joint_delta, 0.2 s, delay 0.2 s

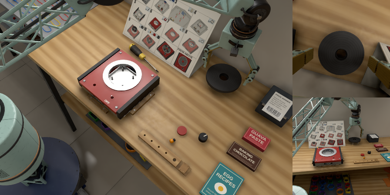R joints 85 55 61 0 63 -46, 117 -997 70, 0 0 -100, 63 77 0, 164. Torso joints 76. Base. Camera -534 -585 947, 54 -6 -84, -12 -99 0

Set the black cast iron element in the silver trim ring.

R501506507500486499500 B500500500
